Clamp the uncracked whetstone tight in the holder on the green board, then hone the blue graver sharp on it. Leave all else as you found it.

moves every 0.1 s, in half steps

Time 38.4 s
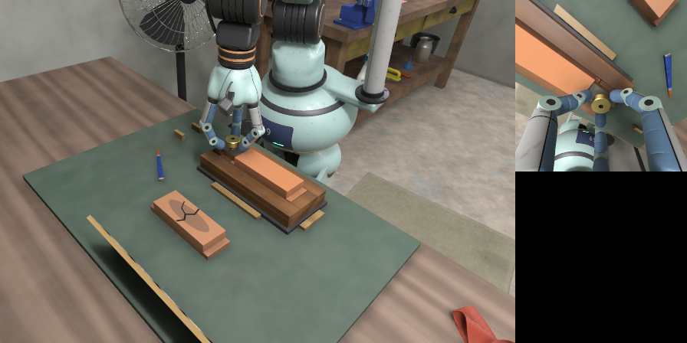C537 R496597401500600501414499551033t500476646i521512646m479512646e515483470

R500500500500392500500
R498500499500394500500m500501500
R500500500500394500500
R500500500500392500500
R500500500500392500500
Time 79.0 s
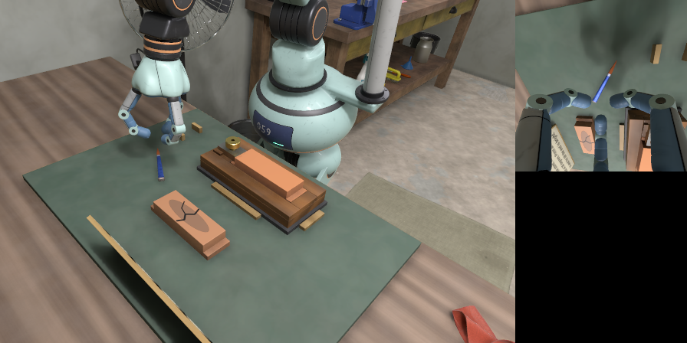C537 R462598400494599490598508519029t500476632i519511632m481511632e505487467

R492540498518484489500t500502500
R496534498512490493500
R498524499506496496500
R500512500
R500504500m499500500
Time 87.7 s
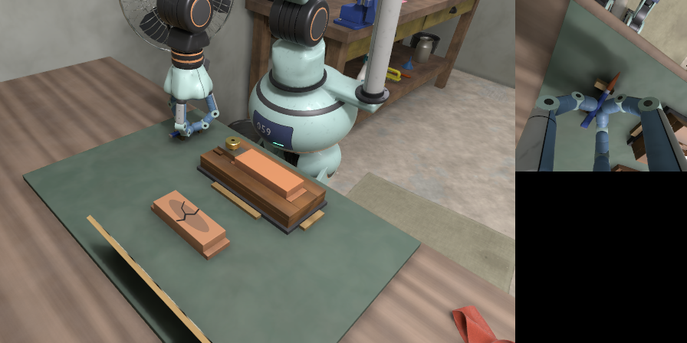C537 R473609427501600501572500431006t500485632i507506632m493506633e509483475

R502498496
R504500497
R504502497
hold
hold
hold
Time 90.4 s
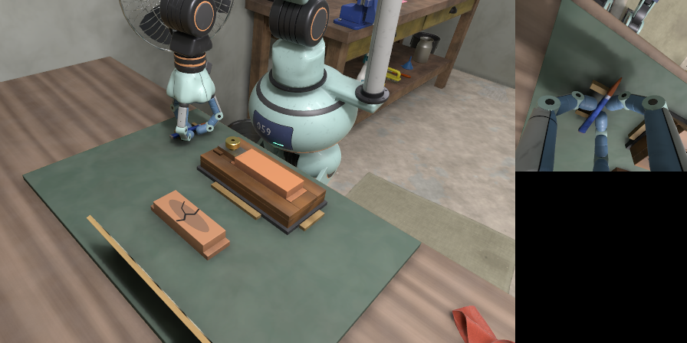C537 R474611427501600500572500431014t500485633i512508633m487508633e508483474

Rt500499500i500500499m504497500
Ri501500499m505497499
Rt500499499m505497499
Rm505497499
Rt500502499i499499500m501499499
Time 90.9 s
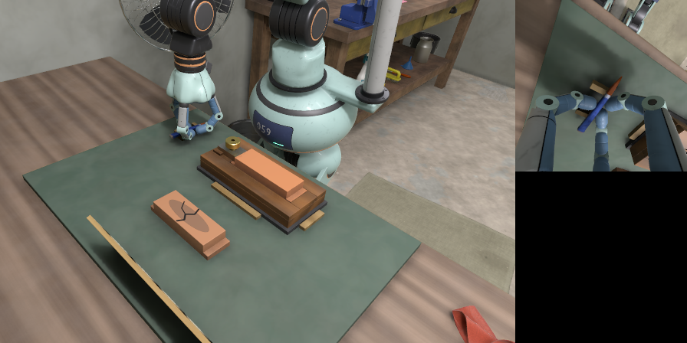C537 R474611427501600500572500431011t500484633i512507632m492506633e508483474

Rt500508496i492495495m507495494
Rt500514491i485491488m514491487
Rt500516488i481489483m518488481
Rt500515489i486491487m516488484
Rt500516490i486490488
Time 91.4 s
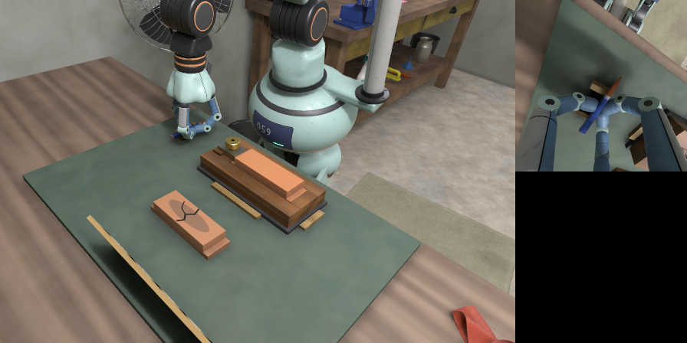C537 R474611427501600500572500431004t500487632i507505629m495505630e508483474

Rm515488486
Rt500515489
R500498500
R500490500
R500482500499502502500
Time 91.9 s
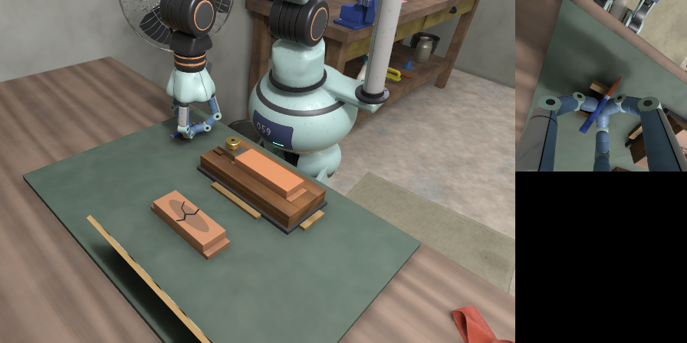C537 R474610427501600501572500431003t500487632i507505630m495505630e509483475

R500470500497506505500
R503460499494512508500t500516488m514487486
R508458497490518513500
R510462493486524516500
R514466489482526514500
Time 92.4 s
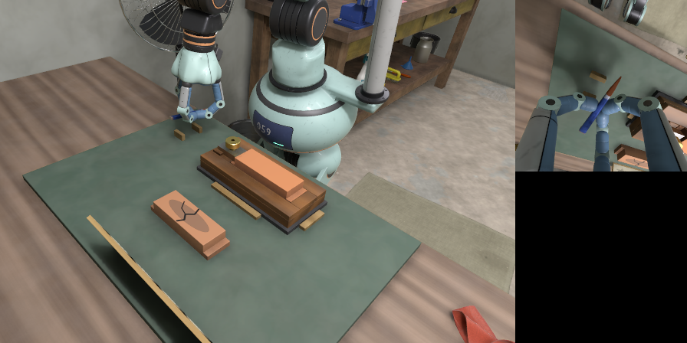C537 R475600426490599494562501422003t500487632i507505630m495505630e516479484

R516468485479528512500
R519470482476526509500
R523472480476526504500m513486486
R525474479476526500500
R528478473475526497500
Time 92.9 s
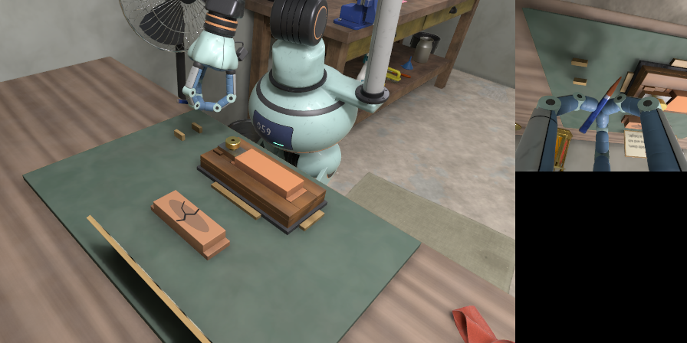C537 R480592421480595477541486410003t500487632i507505630m495505630e523476494

R530480470474524494500
R530482468474524490500
R533484467477526487500
R537486464479526484500
R539488459482526481500
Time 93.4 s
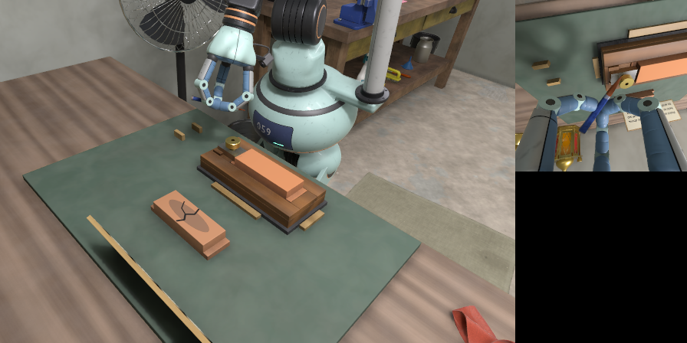C537 R489587411480590461515463408003t500487632i507505630m495505630e524475499

R540490457487526481500t500516487i487490489m513485487
R543492456493528481500
R543494456500530480500
R540496457508530484500
R536500460513530486500
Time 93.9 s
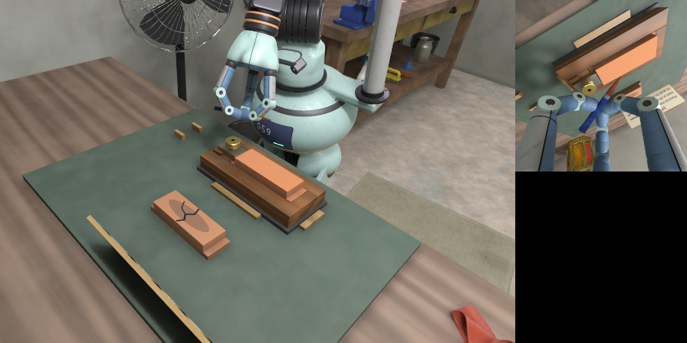C537 R500585399484591463484460410003t500487632i507505631m495505631e521476492

R533502462518528491500
R530502468521528497500
R526502472524526500500
R523504475526524501500
R519506478527524504500t500517486i488490489m512484486
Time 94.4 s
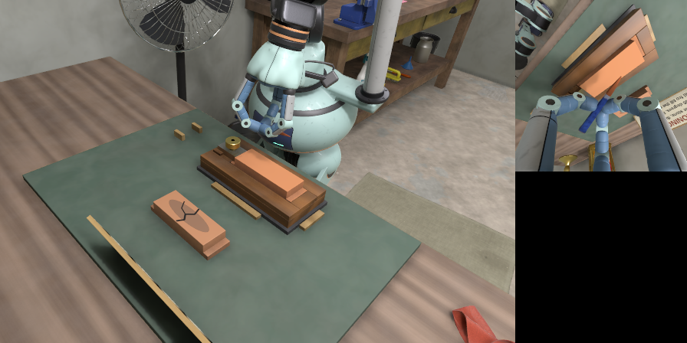C537 R508586391480597487459480411003t500487632i507505631m495505631e520481474

R516506481527522508500
R515506483528520511500
R514506484528520511500
R510508487527520513500
R510508489526518514500
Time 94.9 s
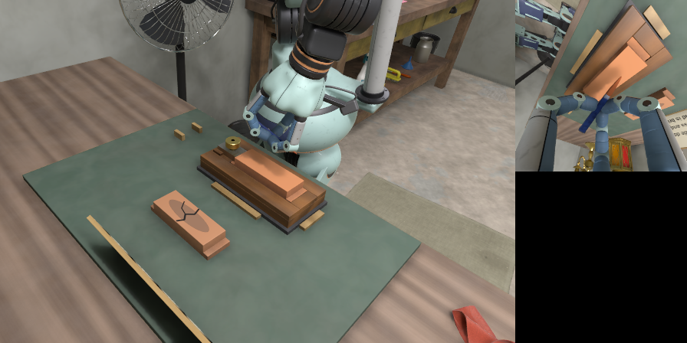C537 R511587387471594518442498418003t500487633i507504631m495504631e523490454

R507508490527518517500
R507508490527518517500
R506510492528516520500
R503510495526514519500t500517485i489490489m511484486
R502514496523512517500
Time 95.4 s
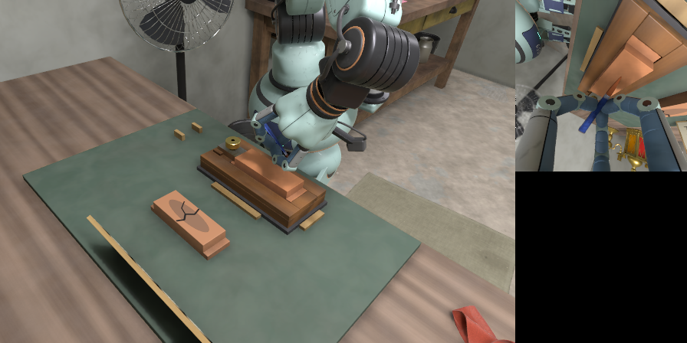C537 R513589386461580546430507429003t500487632i507504630m495504631e528504437

R502516496519510516500
R503516499513506510500
R502514501506502505500i490491490m511484487
R500506500
hold
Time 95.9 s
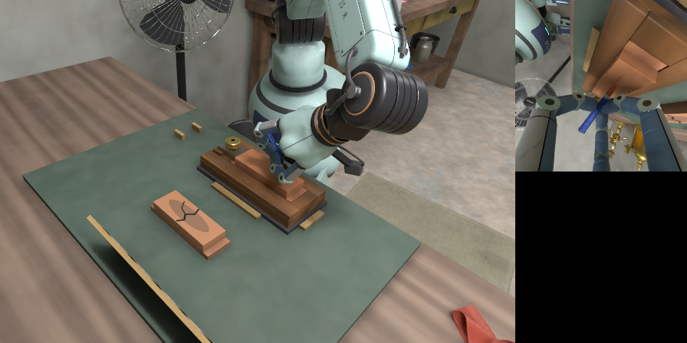C537 R513592386457571556426508433003t500486632i507504630m495504631e530512430

hold
hold
R498508499501502498500
R498516499504502497500
R498516499504502497500
R497512501
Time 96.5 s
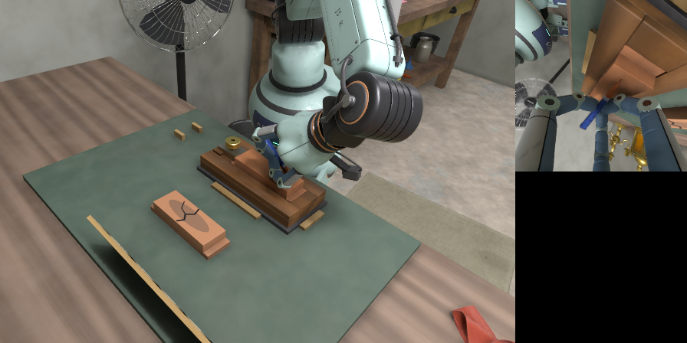C537 R513595386459571557425510434003t500486632i507504630m495504631e529514428

R485508513i491491491m510483487
R472504527
R456502543
R445502552
R450500545
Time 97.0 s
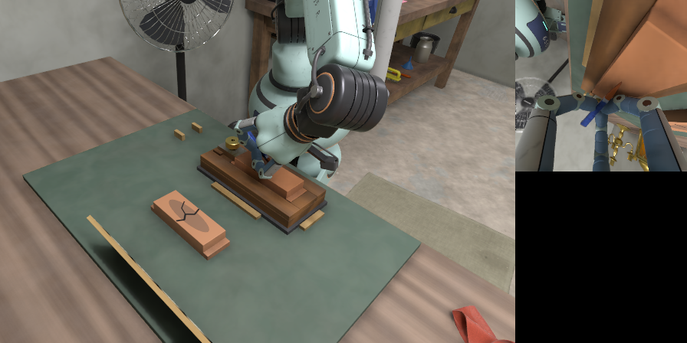C537 R504596394460571557425510435003t500486632i507504630m494504631e524508434

R465502532502502501500
R495502506
R523500480
R544502457t500518485i492491493
R557502445
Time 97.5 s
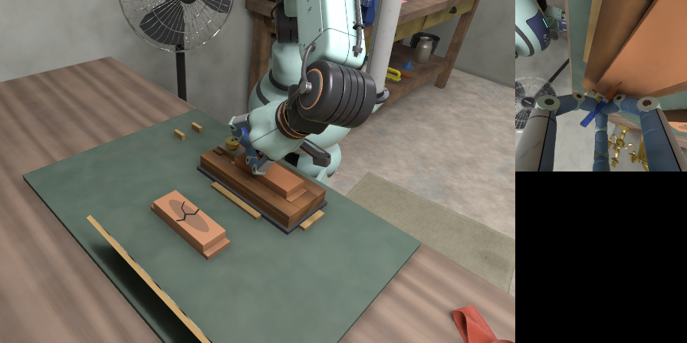C537 R504596394460571558424510435003t500486632i507504630m494504631e525508433

R551502451
R535502468
R508502493
R483502518
R458502542
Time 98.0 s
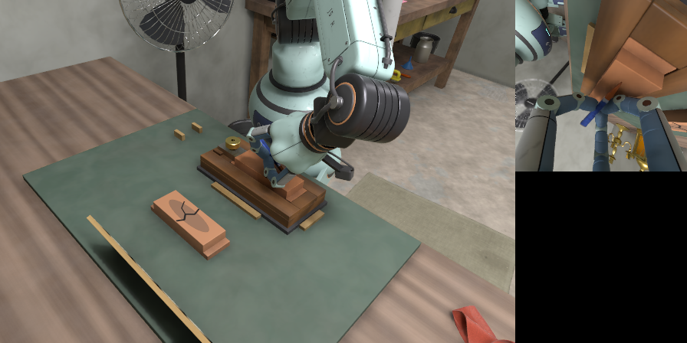C537 R510596388460571558424510435003t500486632i507504630m494504631e528512430

R444502553
R449500547
R468502531
R496502505
R521500479
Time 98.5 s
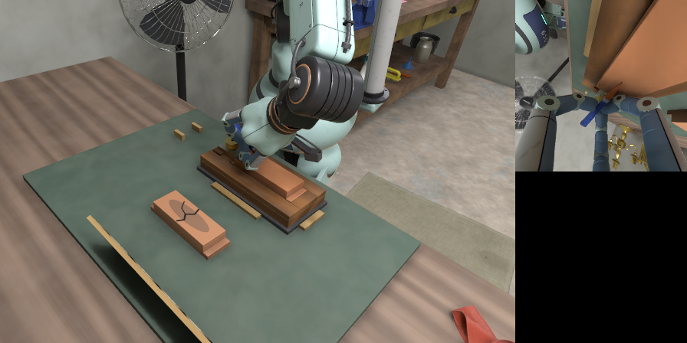C537 R500596398460571558424510435003t500486632i507504630m494504631e523506436

R544502457
R556502447
R551502451
R536502466t500518484i493490493
R510502493
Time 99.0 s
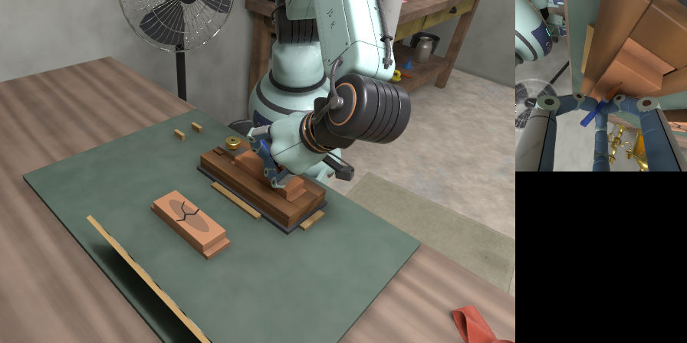C537 R511596387460571558424510435003t500486632i507504630m494504631e529514429

R482502520
R456502541
R445502552
R451500548
R467500533
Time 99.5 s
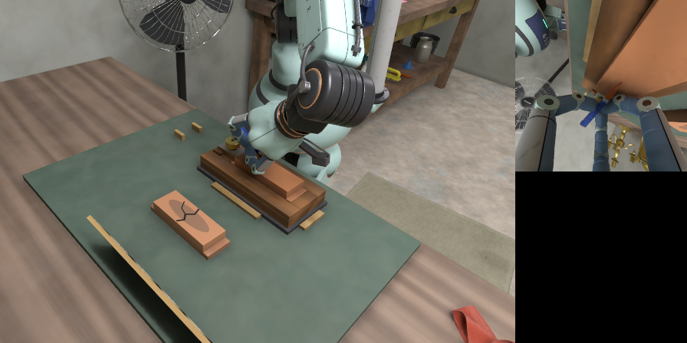C537 R501596397460571558425510435003t500486632i507504630m494504631e523506435

R493502506
R521502479
R544502457
R557500445i494490494
R551502451
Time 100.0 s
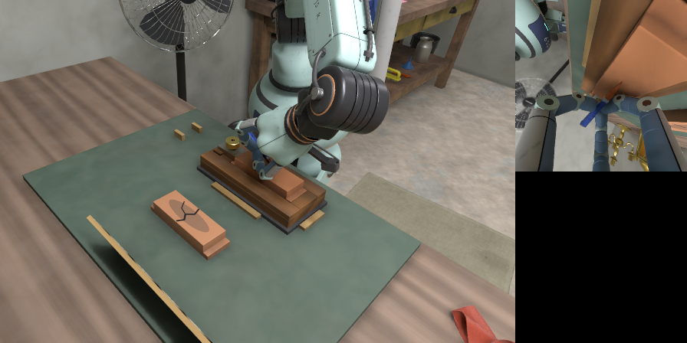C537 R507596390460571558424510435003t500486632i507504630m494504631e526511431

R538502467
R507502494
R480502519
R456502541
R444502553
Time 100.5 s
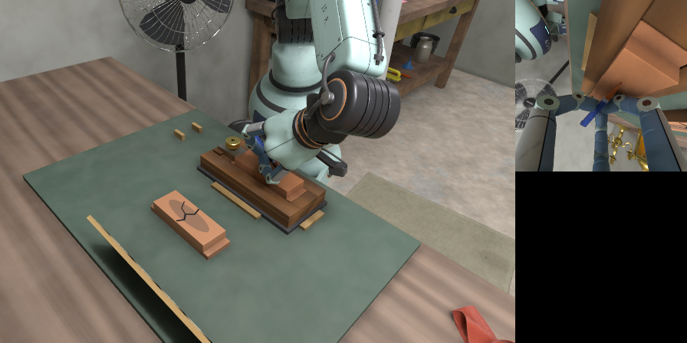C537 R507596391460571558425510435003t500486632i507504630m494504631e526510432

R451500548
R467502533
R494502504
R521500479
R544502457
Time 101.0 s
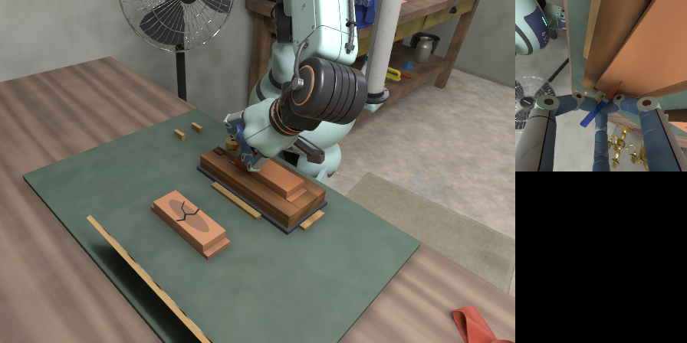C537 R501596396460571558424510435003t500486632i507504630m494504631e523507435

R558502446
R551502451
R535502468i495490494m511484487
R507502494
R483502518
